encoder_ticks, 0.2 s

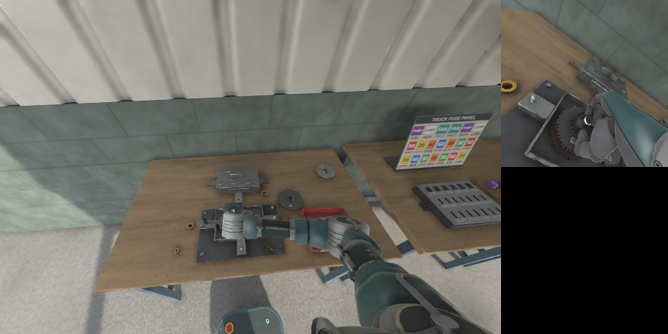R joints 39 26 -80 103 5 -76 86, 469 31 879, 2 8 -100, 100 -6 2, 14, tips 16 26 106, 18 67 107, 7 44 70, -9 40 63, -21 39 56. Torso joints 847. Base. Head -8 47. Camera 132 -15 1569, 67 -9 -73, -14 -99 0
2491,2342,1136,3222,2109,1181,3022,14,16,26,106,18,67,107,7,44,70,-9,40,63,-21,39,56,847,0,0,2048,1956,2582

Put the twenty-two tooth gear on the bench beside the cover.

2491,2342,1135,3225,2108,1178,3022,0,20,48,96,22,44,94,7,44,67,-10,41,61,-21,39,54,847,0,0,2048,1957,2582
